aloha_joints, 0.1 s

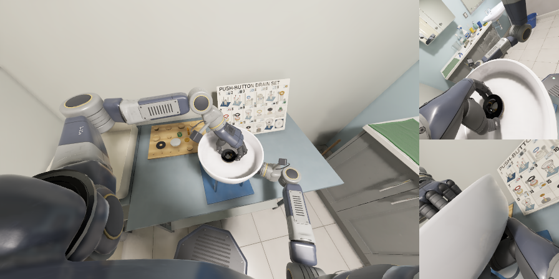R joints 58 10 -63 86 92 -74 -3, 403 5 138, -42 90 -14, 91 42 0, 13, tips 16 28 124, 17 67 125, 7 46 63, -10 43 56, -22 42 51. L joints 36 86 -89 99 107 -61 -38, 403 12 211, 0 0 -100, 11 99 0, 50, tips 15 -16 124, 24 -80 126, 6 -80 125, -10 -41 59, -21 -41 53. Torso joints 630. Base. Head 13 52. Camera 107 18 665, 60 14 -79, 23 -97 0
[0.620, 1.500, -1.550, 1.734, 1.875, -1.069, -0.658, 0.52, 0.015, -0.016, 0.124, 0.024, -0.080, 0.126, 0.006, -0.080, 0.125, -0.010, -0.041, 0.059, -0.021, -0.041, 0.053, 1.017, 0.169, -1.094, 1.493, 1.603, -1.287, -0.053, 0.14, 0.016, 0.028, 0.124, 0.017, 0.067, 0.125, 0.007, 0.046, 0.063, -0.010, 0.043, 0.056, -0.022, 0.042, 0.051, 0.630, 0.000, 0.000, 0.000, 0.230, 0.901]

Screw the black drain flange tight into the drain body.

[0.489, 1.463, -1.493, 1.528, 2.033, -1.350, -1.139, 0.37, 0.015, -0.019, 0.124, 0.023, -0.076, 0.126, 0.006, -0.077, 0.125, -0.010, -0.042, 0.058, -0.022, -0.041, 0.052, 1.015, 0.172, -1.094, 1.495, 1.607, -1.287, -0.049, 0.00, 0.021, 0.065, 0.107, 0.021, 0.032, 0.109, 0.007, 0.045, 0.063, -0.010, 0.043, 0.056, -0.021, 0.042, 0.051, 0.629, 0.000, 0.000, 0.000, 0.230, 0.901]
